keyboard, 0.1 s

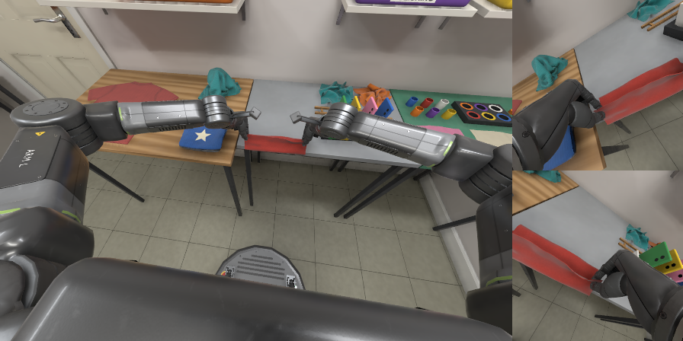R 179 490 435, -12 99 1, 14 1 99, 0, tips 15 39 125, 18 52 126, 7 45 63, -10 43 56, -22 42 51. L -44 489 466, 19 98 -3, -14 0 -99, 0, tips 16 -39 125, 17 -53 126, 7 -45 63, -10 -43 56, -22 -42 51. Base. Head 8 54. Camera 555, -1 85 53, 100 1 0

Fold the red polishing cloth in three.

R> d1 f3 w6 k4 L> f2 w6 k3
